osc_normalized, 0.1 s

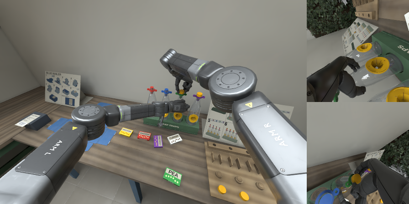R 653 -170 311, 0 0 -100, 30 -95 0, 26, tips 14 27 124, 23 68 125, 6 69 126, -10 43 56, -22 42 51. L 646 -172 205, 89 -26 -37, 28 96 0, 53, tips 14 -12 124, 24 -81 125, 6 -79 125, -10 -43 56, -22 -42 51. Base. Head 0 36. Camera 85 0 645, 80 0 -59, 0 -100 0

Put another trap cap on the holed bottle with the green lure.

[0.004, -0.003, -0.005, 0.000, 0.004, 0.142, 0.39, 0.002, -0.010, 0.000, 0.000, 0.007, 0.000, 0.000, 0.007, 0.000, 0.000, 0.000, 0.000, 0.000, 0.000, 0.000, 0.000, 0.000, 0.000, 0.000, 0.000, 0.000, 0.20, 0.000, 0.000, 0.000, 0.000, 0.000, 0.000, 0.000, 0.000, 0.000, 0.000, 0.000, 0.000, 0.000, 0.000, 0.000, 0.000, 0.000, 0.000, 0.000, 0.000]
